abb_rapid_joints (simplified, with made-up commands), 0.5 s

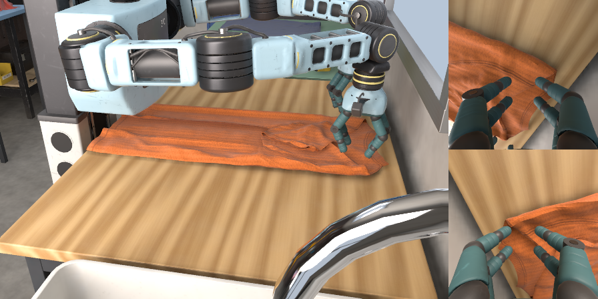R joints 97 15 -97 55 -82 90 55, 596 -109 900, 0 0 -100, -97 26 0, 35, tips 19 -26 131, 19 26 131, -19 25 131, -19 -26 131. L joints 99 15 -99 53 -73 90 60, 585 98 908, -7 -7 -99, 92 37 -9, 36, tips 18 26 131, 19 -26 131, -19 -26 131, -19 26 131. Torso joints 604. Base. Camera 488 -980 1335, -18 86 -47, 98 20 -1
T_ROB_R: MoveAbsJ [96.8,15.2,-96.9,55.2,-81.8,89.5,54.5], v10, fine, tool0;
T_ROB_R: g_MoveTo 35.3;
T_ROB_R: Set_thumb [18.7,-25.9,131.0];
T_ROB_R: Set_index [18.6,25.7,130.7];
T_ROB_R: Set_middle [-18.6,25.4,130.8];
T_ROB_R: Set_ring [-18.6,-26.4,131.3];
T_ROB_L: MoveAbsJ [98.6,14.6,-99.4,53.3,-73.5,89.8,60.0], v10, fine, tool0;
T_ROB_L: g_MoveTo 35.8;
T_ROB_L: Set_thumb [18.5,26.0,131.0];
T_ROB_L: Set_index [18.6,-26.0,131.1];
T_ROB_L: Set_middle [-18.6,-26.0,131.0];
T_ROB_L: Set_ring [-18.6,26.0,131.1];
Set_torso [603.6];
Set_base [0.0,0.0,0.0];

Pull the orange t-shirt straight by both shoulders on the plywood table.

T_ROB_R: g_MoveTo 35.8;
T_ROB_R: Set_thumb [18.7,-26.2,131.8];
T_ROB_R: Set_index [18.6,26.0,130.8];
T_ROB_R: Set_middle [-18.6,25.8,130.9];
T_ROB_R: Set_ring [-18.6,-25.7,130.5];
T_ROB_L: MoveAbsJ [97.0,9.4,-101.3,43.3,-77.2,88.0,50.9], v80, fine, tool0;
T_ROB_L: Set_index [18.6,-26.1,131.1];
T_ROB_L: Set_middle [-18.6,-26.1,130.9];
Set_base [-0.3,0.2,0.0];
